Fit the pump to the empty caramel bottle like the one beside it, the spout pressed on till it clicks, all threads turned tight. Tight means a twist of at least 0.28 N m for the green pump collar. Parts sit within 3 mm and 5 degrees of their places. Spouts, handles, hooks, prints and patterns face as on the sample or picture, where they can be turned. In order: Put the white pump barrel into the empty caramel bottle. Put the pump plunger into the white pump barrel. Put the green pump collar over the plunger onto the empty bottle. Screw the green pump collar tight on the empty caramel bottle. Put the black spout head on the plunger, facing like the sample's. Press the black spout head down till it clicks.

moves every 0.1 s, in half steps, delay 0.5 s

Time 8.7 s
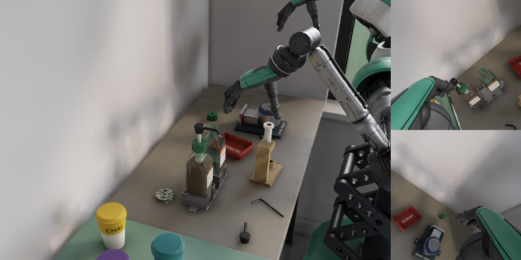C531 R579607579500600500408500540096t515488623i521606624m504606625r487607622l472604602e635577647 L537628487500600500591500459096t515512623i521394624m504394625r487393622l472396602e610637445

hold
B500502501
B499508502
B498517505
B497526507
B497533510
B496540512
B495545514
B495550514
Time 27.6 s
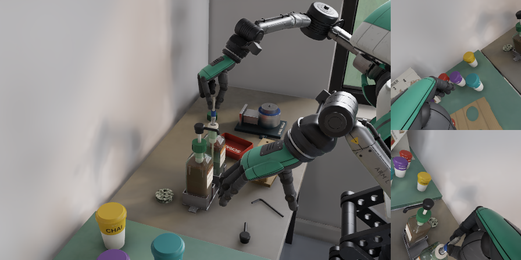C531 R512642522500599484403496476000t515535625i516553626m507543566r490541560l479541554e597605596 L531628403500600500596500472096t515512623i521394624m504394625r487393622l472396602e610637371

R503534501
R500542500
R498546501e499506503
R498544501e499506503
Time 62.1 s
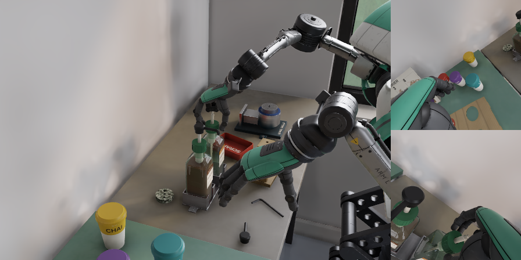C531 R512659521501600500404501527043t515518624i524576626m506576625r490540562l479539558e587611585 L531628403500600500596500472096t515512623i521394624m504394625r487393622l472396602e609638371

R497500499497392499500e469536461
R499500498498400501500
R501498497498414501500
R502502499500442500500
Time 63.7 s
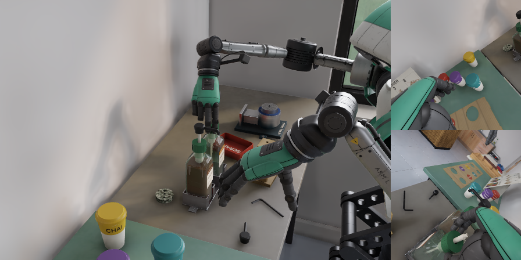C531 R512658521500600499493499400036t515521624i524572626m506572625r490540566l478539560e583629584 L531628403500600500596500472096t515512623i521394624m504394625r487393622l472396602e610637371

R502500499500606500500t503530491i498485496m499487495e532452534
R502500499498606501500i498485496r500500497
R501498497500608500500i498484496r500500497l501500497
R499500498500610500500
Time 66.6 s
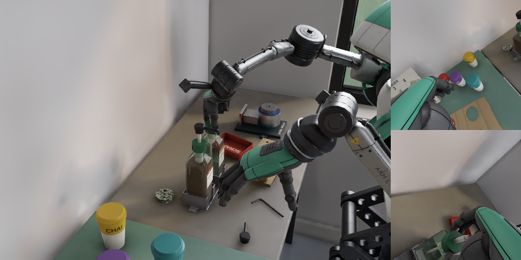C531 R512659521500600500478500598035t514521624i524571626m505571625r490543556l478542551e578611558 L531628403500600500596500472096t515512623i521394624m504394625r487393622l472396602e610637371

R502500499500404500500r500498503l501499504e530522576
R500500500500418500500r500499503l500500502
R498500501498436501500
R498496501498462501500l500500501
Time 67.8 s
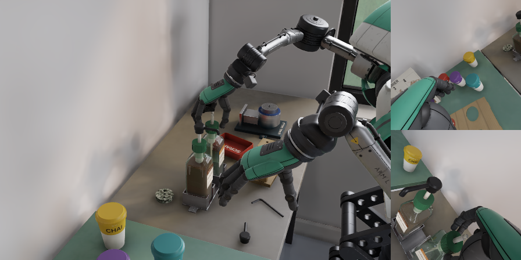C531 R512658522500600500400500493043t515518624i524576626m506576625r490540566l479539560e590613592 L531628403500600500596500472096t515512623i521394624m504394625r487393622l472396602e609638371

R500500500500550500500i500501500m500495500
R500500500500572500500t501506499i499497499m500498499
R502500499502590499500t502519496i499492498m500495498r500500498l500500498e469480429
R502500499502598499500t503529492i498487497m500491496r500500497l501500497
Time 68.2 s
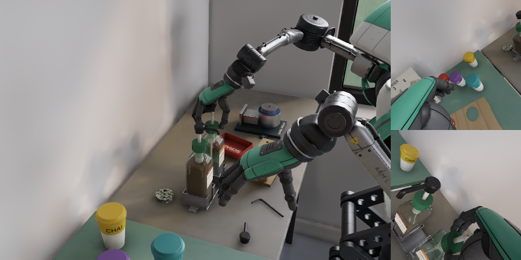C531 R512658522500600499400500498036t515521624i524571625m506572625r490540566l479539560e590612591 L531627403500600500596500472096t515512623i521394624m504394625r487393622l472396602e610637371

R500500500502600499500t504529492i498486497m499489496
R500500500502600499500i498484496m499488496r500500497l501501497e472506408
R500500500502598499500t506527492r500500497
R502500499502584499500m500487495l500500498
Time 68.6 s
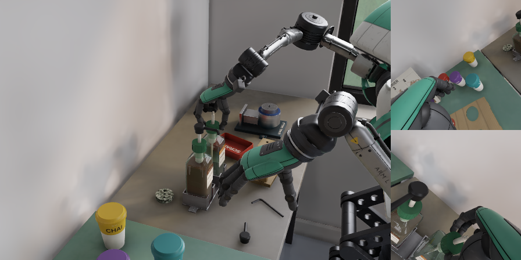C531 R512659522500600499405500531034t514520624i524570625m506568625r490540566l479539560e587610585 L531628403500600500596500472096t515512623i521394624m504394625r487393622l472396602e610637371

R502500499500566500500t511528492r500500497l500500498
R500498500500472500500t514528492i497487496l500500498
R499498503500448500500t517528492r500501497l500501498
R502500503e509490530
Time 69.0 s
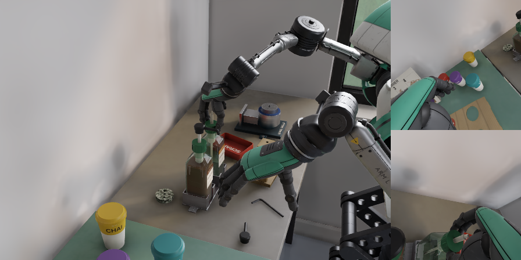C531 R512659522500600499447501585030t511524624i524569625m506568625r490540563l479539557e581609567 L531628403500600500596500472096t515512623i521394624m504394625r487393622l472396602e610637371

Rt511528491i497485496l500501498e501496497
Rr499501498
R500500500500504500500t510532489i497482495m499487495
R501500502500510500500t510533488i497481494m499486494r499501499l500501499
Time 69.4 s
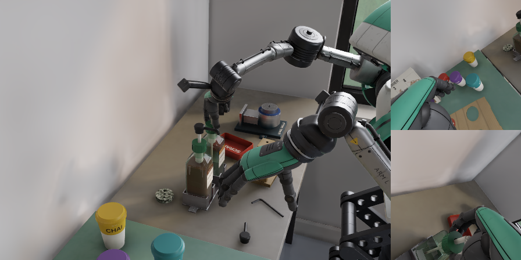C531 R512659521500600500467500594029t510524624i525568625m506568625r490540559l479540554e579611562 L531628403500600500596500472096t515512623i521394624m504394625r487393622l472396602e610637371

R499500503500516500500t511533488r500502499
R498500501500522500500
R500500500500526500500
R500500500500528500500 L500500500
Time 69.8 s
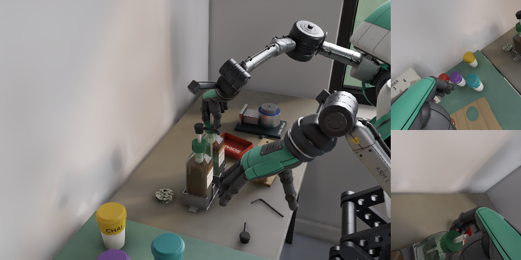C531 R512659522500600499464501593030t513523624i524569626m506568625r490541557l478541552e579610562 L531627403500600500596500472096t515512623i521394624m504394625r487393622l472396602e610637371

R500500500500524500500t515533488i496481494
R500500500500516500500
R500500500500498500500
Rt518533488
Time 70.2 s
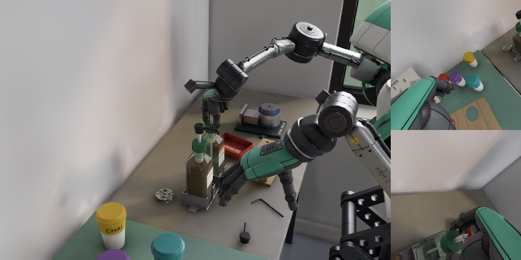C531 R512659522500600499473501596029t511524624i525569626m505567625r490543556l478542551e578611560 L531628403500600500596500472096t515512623i521394624m504394625r487393622l472396602e610637371

hold
Rt518534487
hold
R498500501500502500500t514526492i497485496m500490497
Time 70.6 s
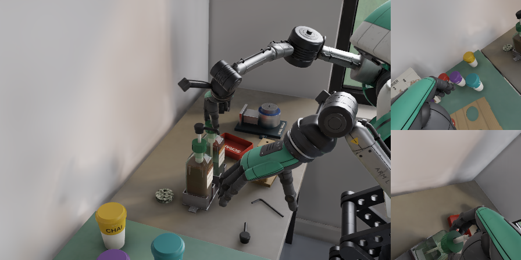C531 R512659522500600499487501599028t509524624i525568625m505567625r490543556l478542551e578612556 L531628403500600500596500472096t515512623i521394624m504394625r487393622l472396602e610637371

Rt505509499i499495499m500496499
Rt500499500i500501500m500501500
R500502500t500499500i500501500
Rt501499500i500502500m500502500
R500500500t502498500i500502500m500502500
R500496500t503494500i499506500m500506500r500499501l500499501
R500482500t505489500i499510500m500511500r500499502l500500503
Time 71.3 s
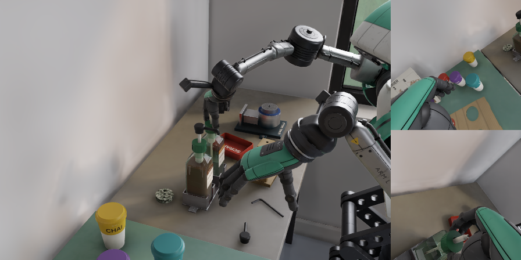C531 R512659522500600499483501599029t510524624i525568626m505568625r490543556l478542551e578612557 L531628403500600500596500472096t515512623i521394624m504394625r487393622l472396602e610637371

R500466500500498500500i499509500r500498506l500499504
R502442499500490500500t503495500m501506500r500499504l501498506
R507426500500480500500t502499500m501502500r500499507e514456507
R529436497500470500500r500499505l500499502e525446534
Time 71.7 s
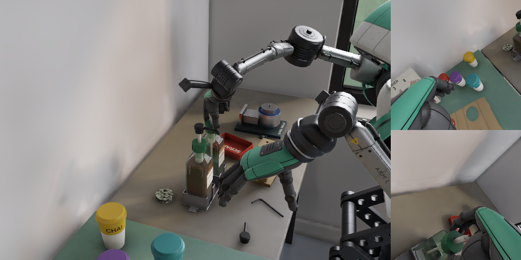C531 R512659522500600499484501599034t509521624i525571626m505570625r490543556l478542551e578612557 L531628403500600500596500472096t515512623i521394624m504394625r487393622l472396602e610637371

R556464494500462500500r500499504l500500502e534440554
R571494483500460500500e530460559
R573510475500462500500r500500501e524476549
R564524466499462498500
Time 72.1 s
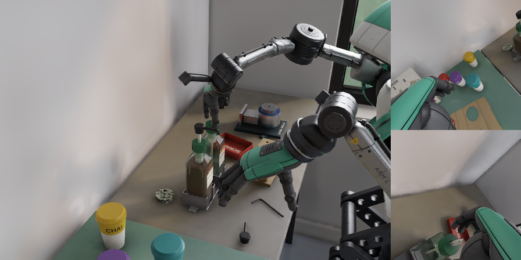C531 R512650522500600499480501598054t514511624i524580626m506580625r490541561l478540556e579607557 L531628403500600500596500472096t515512623i521394624m504394625r487393622l472396602e610637371

R556526462499460498500
R550532459499460498500l501499501
R546532457500460500500
R540534456500460500500
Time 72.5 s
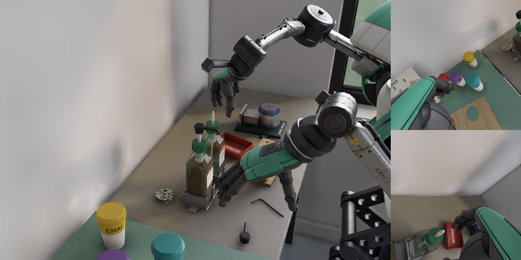C531 R521644520499600499458500591054t515512624i524581626m506581625r490540565l478540558e585599566 L531628403500600500596500472096t515512623i521394624m504394625r487393622l472396602e610637371

R535534455500460500500
R531536453499462498500
R527536450499462498500e494508494
R521538449500460500500
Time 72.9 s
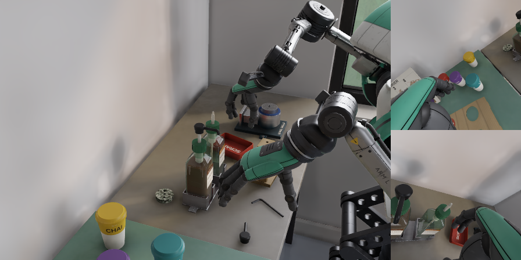C531 R533650512500600499434501575054t515512624i524581626m506581625r490540566l478539559e586598572 L531628403500600500596500472096t515512623i521394624m504394625r487393622l472396602e610637371

R517538450500460500500
R514540449500460500500
R511540449500460500500
R509540448500460500500
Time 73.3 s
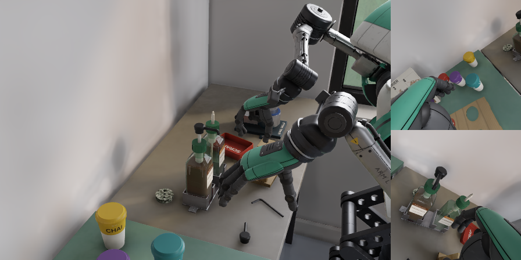C531 R541657503500600499416500554054t515512624i524581626m506581625r490540566l479539560e585601572 L531628403500600500596500472096t515512623i521394624m504394625r487393622l472396602e610637371

R505540446498462501500
R501540444498462501500e488520479
R496540445500460500500e488522475
R491542443500460500500e488524475
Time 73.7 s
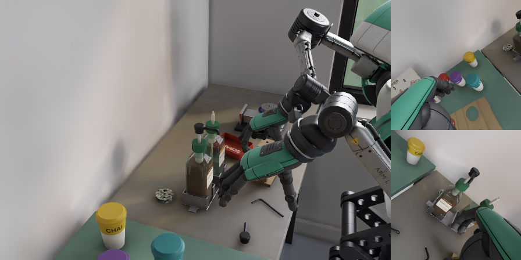C531 R544665492500600500404500528054t515512624i524581626m506581625r490540566l479539560e583604570 L531628403500600500596500472096t515512623i521394624m504394625r487393622l472396602e610637371

R485544442497460499500e486534476
R478544442497462499500e483556478
R472544441498462501500e481580479
R466544443498462501500e484592477
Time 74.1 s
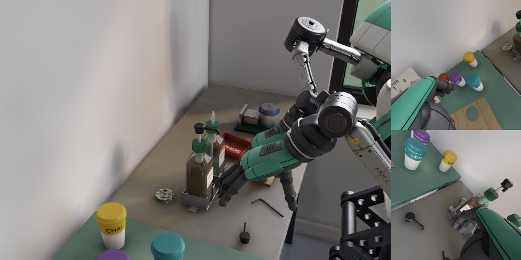C531 R545674481500600500400500500054t515512624i524581626m506581625r490540566l479539560e580609566 L531628403500600500596500472096t515512623i521394624m504394625r487393622l472396602e610637371

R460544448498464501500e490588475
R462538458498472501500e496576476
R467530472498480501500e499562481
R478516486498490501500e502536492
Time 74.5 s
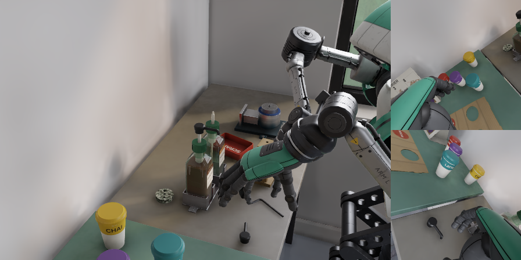C531 R542683469501600500404501472054t515512624i524581626m506581625r490540566l479539560e577616560 L531628403500600500596500472096t515512623i521394624m504394625r487393622l472396602e610637371

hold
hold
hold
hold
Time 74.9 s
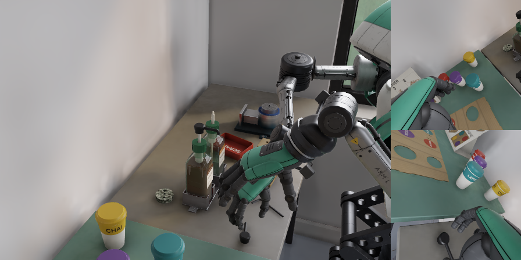C531 R535691458501600500414501449054t515512624i524581626m506581625r490540566l479539560e575633555 L531628403500600500596500472096t515512623i521394624m504394625r487393622l472396602e610637371

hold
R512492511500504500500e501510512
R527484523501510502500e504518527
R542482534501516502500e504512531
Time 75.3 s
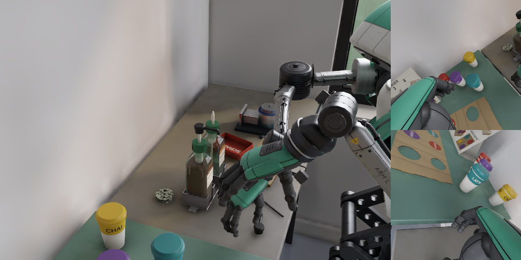C531 R532693456500600500417500445054t515512624i524581626m506581625r490540566l479539560e575638554 L531628403500600500596500472096t515512623i521394624m504394625r487393622l472396602e610637371

R547488538500520500500
R538506532502518499500
R523520520502514499500
R510518508
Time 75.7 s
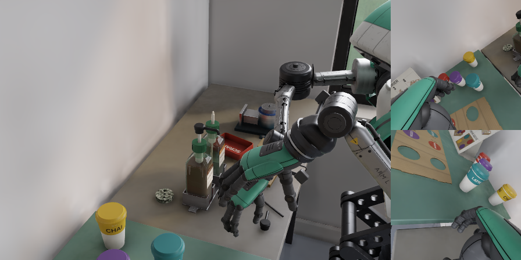C531 R533693457500600500416500446054t515512624i524581626m506581625r490540566l479539560e575638555 L531628403500600500596500472096t515512623i521394624m504394625r487393622l472396602e610637371

hold
hold
hold
R511486509500510500500
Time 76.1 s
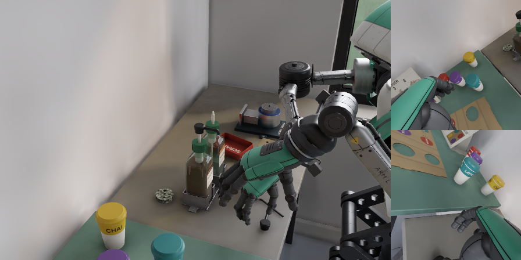C531 R542691464499600500410499456054t515512624i524581626m506581625r490540566l479539560e576640561 L531628403500600500596500472096t515512623i521394624m504394625r487393622l472396602e610637371

R520478518500520500500
R521492520500524500500
R516514516500522500500
R510518508502514499500
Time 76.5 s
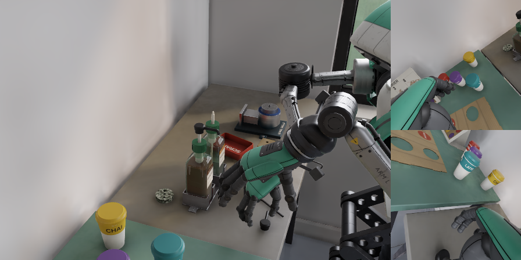C531 R543694464500600500409500459054t515512624i524581626m506581625r490540566l479539560e576641561 L531628403500600500596500472096t515512623i521394624m504394625r487393622l472396602e610637371

hold
R500500500500502500500
R500500500
hold
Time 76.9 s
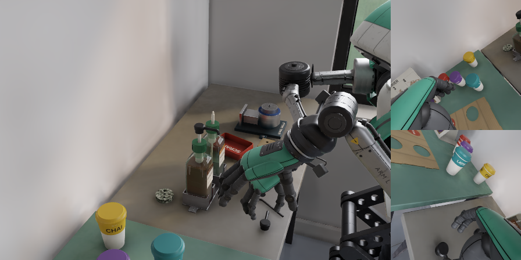C531 R546692468500600500404500471054t515512624i524581626m506581625r490540566l479539560e576641562 L531628403500600500596500472096t515512623i521394624m504394625r487393622l472396602e610637371

R500502500t500504501i499497500m500498501
R500518500t500506501i499495500m500495501
R501536502t500505500i500495500m500495500e500510500
R501544502t500505500i500494500m500494500e502512499
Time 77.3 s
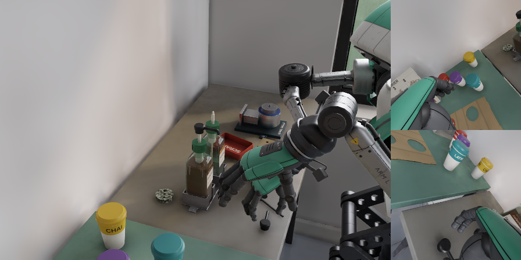C531 R547694468500600500403500476054t515512624i524581626m506581625r490540566l479539560e576642561 L531628403500600500596500472096t515512623i521394624m504394625r487393622l472396602e610637371

R500538500t500504500i500494500m500494500
R500522500t500504500i500494500m500495500
Rt500504500i500494500m500494500
Rt500505500i500494500m500494500
Rt500505500i500494500m500494500
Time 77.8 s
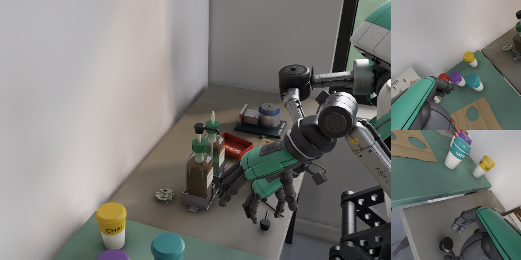C531 R547697468500600500403500476045t515516625i524577626m506577626r490540566l479539560e576643561 L531628403500600500596500472096t515512623i521394624m504394625r487393622l472396602e610637371

Rt500505500i500494500m500494500
Rt500505500i500494500m500494500
Rt500505500i500494500m500494500
Rt500501499i500499499m500497499
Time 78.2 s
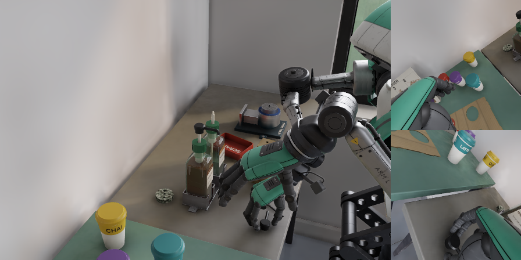C531 R547703468500600500403500476034t515521625i524570626m506570626r490540566l479539560e577645561 L531628403500600500596500472096t515512623i521394624m504394625r487393622l472396602e610637371

Rt501507498i499496498l500500499
Rt501514496i499494497m500496497r500500497l500500498
R502498499t502518496i499492498m499494497l501500497
R500486500500502500500r500500497
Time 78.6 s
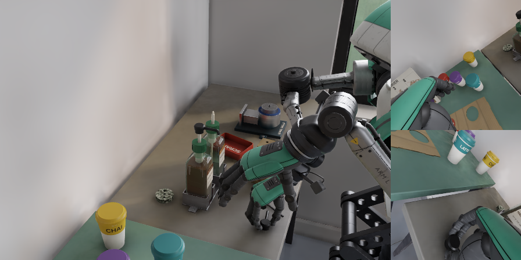C531 R547703468500600500403500476023t515525625i524563626m506563626r490540566l479539560e577645561 L531628403500600500596500472096t515512623i521394624m504394625r487393622l472396602e610637371

R500468500500506500500t502515496r500500497l501501497e499504496
R498446504500516500500i498491497r500500497e499508491
R496430508500526500500t501514496r500500497l500500498e496492483
R492420513500534500500r500500497l500500498e492464481
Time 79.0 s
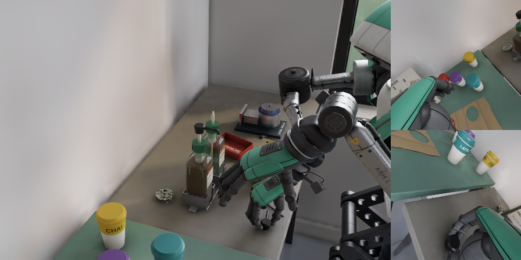C531 R547703468500600500403500476021t515526624i524562625m506562625r490540565l479539559e577645561 L531628403500600500596500472096t515512623i521394624m504394625r487393622l472396602e610637371

R488420518500538500500e492440481
R486426522502538499500r500501497l500501498e493426486
R484430526503536501500e497416488
R481436530501536502500e502416492
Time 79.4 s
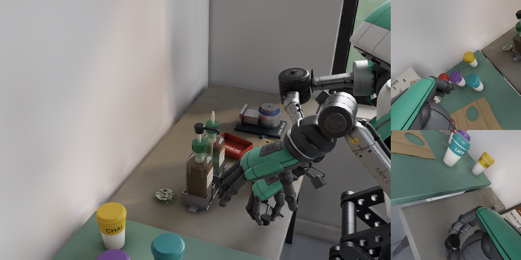C531 R547697469500600500402500481019t515528624i524562626m506561625r490540561l479540555e576646560 L531628403500600500596500472096t515512623i521394624m504394625r487393622l472396602e610637371

R478438532500538500500t502515496r499501499l500501499e508416497
R477444535500538500500e511422495
R477446537500538500500e515424497
R475450538500536500500r500501499l500501499e515438497
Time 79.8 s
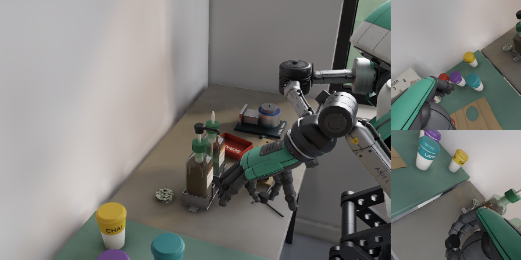C531 R545681472500600500400500507019t515527624i524562626m506561625r490540559l479540553e575635557 L531628403500600500596500472096t515512623i521394624m504394625r487393622l472396602e610637371

R474450540500538500500e512456497
R473454542502538499500e515456494
R473458542502538499500e515460497
R471458543500536500500e511472498
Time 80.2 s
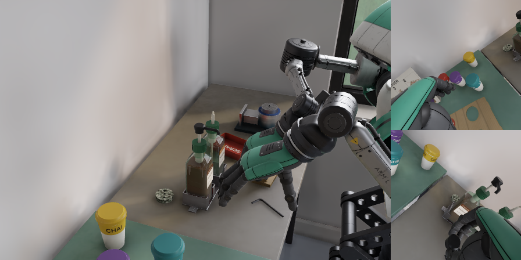C531 R541668479500600500406500533019t515527624i524562626m506561625r490541557l478541552e576618556 L531628403500600500596500472096t515512623i521394624m504394625r487393622l472396602e610637371

R470460545500536500500e508482502
R469462547501536502500e504490499
R469464550501538502500e503492498
R468464553500538500500
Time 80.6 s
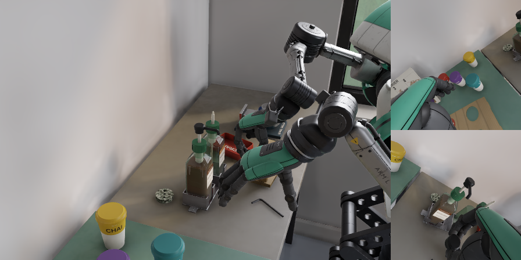C531 R536658487500600500418500557019t515527624i524562626m506561625r490542556l478542551e579607556 L531628403500600500596500472096t515512623i521394624m504394625r487393622l472396602e610637371

R467464554502538499500
R464466558502536499500
R463468559501536502500e504488492
R461470560501536502500e509482489
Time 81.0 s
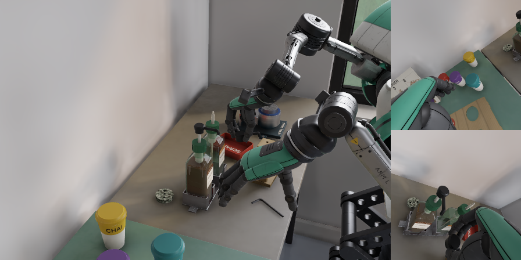C531 R529650496500600500436500576019t515527624i524562626m506561625r490542556l478542551e581603556 L531628403500600500596500472096t515512623i521394624m504394625r487393622l472396602e610637371

R463470559500532500500e506484484
R469478550500526500500e506488484
R475484538501518502500e504492488
R486492522501510502500e500496490
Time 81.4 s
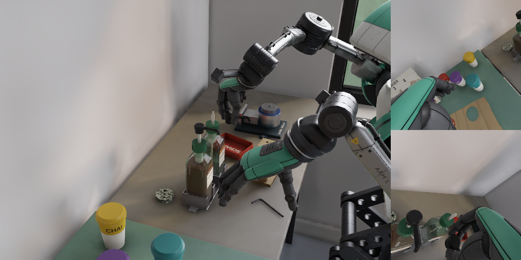C531 R523643508501600500458500591019t515527624i524562626m506561625r490542556l478542551e581602555 L531628403500600500596500472096t515512623i521394624m504394625r487393622l472396602e610637371

hold
hold
hold
hold
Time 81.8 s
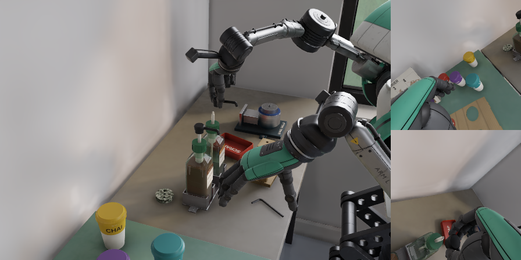C531 R515637520501600500480500598019t515527624i524562626m506561625r490542556l478542551e583599552 L531628403500600500596500472096t515512623i521394624m504394625r487393622l472396602e610637371

R500510500
R499522498
R499528498
R501530497
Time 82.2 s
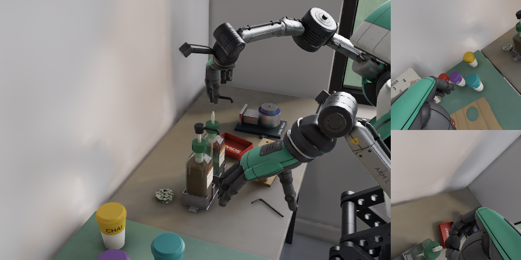C531 R513636522500600500485500599019t515527624i524562626m506561625r490542556l478542551e583598551 L531628403500600500596500472096t515512623i521394624m504394625r487393622l472396602e610637371

R501530497
R500528500
R498522501e491520508
R498514501e493518507
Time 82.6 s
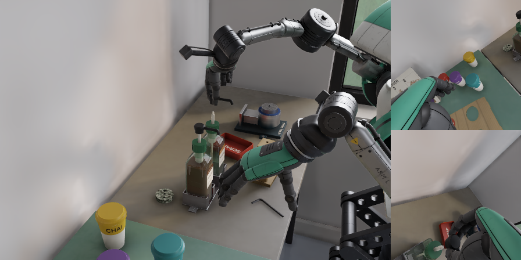C531 R513638522500600500485500599019t515527624i524562626m506561625r490542556l478542551e583599552 L531628403500600500596500472096t515512623i521394624m504394625r487393622l472396602e610637371

R498508501e497512507
hold
hold
R500504500
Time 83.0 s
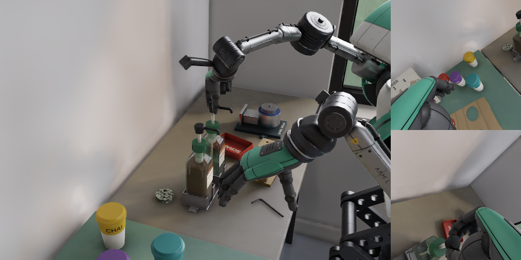C531 R513644522500600500485500599019t515527624i524562626m506561625r490542556l478542551e581602553 L531628403500600500596500472096t515512623i521394624m504394625r487393622l472396602e610637371

R498500501
hold
hold
hold
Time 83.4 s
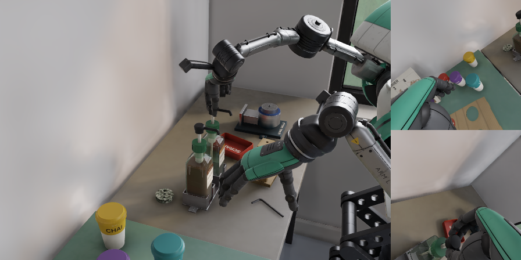C531 R513646522499600500485500599019t515527624i524562625m506561625r490542556l478542551e580604554 L531628403500600500596500472096t515512623i521394624m504394625r487393622l472396602e610637371

R500500500
hold
hold
hold
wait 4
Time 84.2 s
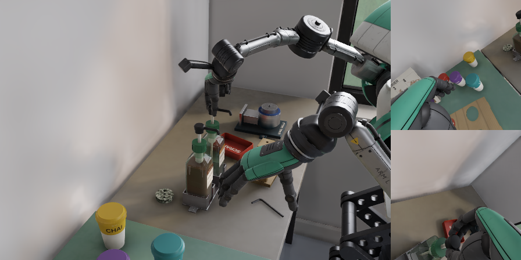C531 R513646522500600500485500599019t515527624i524562625m506561625r490542556l478542551e580604554 L531628403500600500596500472096t515512623i521394624m504394625r487393622l472396602e610637371

hold
Rt501508498i499495498m500497499
R502504499t500501500i500499500m500499500
R502508499t500499500i500501500m500501500
Rt500499500i500502500m500502500
Rt500498500i500502500m500503500
Rt500497500i500503500m500503500
Rt500493500i500510500m500509500r500500503l501498502
Rt501495500i500509500m500509500r500499504l500499503
Rt501497500r500498508l501498506
Rm501503500l500499504
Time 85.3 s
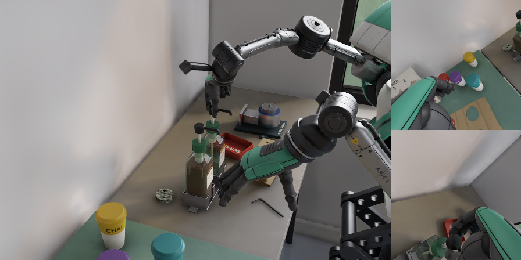C531 R513647522500600500485500599022t514526624i524563625m506563625r490542556l478542551e580604554 L531628403500600500596500472096t515512623i521394624m504394625r487393622l472396602e610637371

hold
Rr500500502l500500502
R501498502r500500502
R501496502
